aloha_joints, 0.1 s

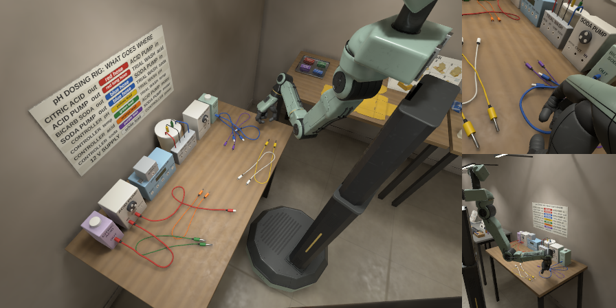R joints 36 18 84 31 -112 -75, 475 -179 943, -29 3 -96, 58 80 -15, 12, tips 22 34 129, 23 78 130, 8 52 89, -13 48 80. Torso joints 806. Base. Camera -82 765 1976, 41 -47 -78, -72 -69 3
[0.631, 0.309, 1.466, 0.541, -1.951, -1.317, 0.10, 0.022, 0.034, 0.129, 0.023, 0.078, 0.130, 0.008, 0.052, 0.089, -0.013, 0.048, 0.080, 0.806, 0.000, 0.000, 0.000]

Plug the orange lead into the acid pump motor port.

[0.631, 0.308, 1.466, 0.540, -1.951, -1.316, 0.10, 0.021, 0.033, 0.128, 0.023, 0.078, 0.130, 0.008, 0.052, 0.089, -0.013, 0.048, 0.080, 0.806, 0.000, 0.000, 0.017]
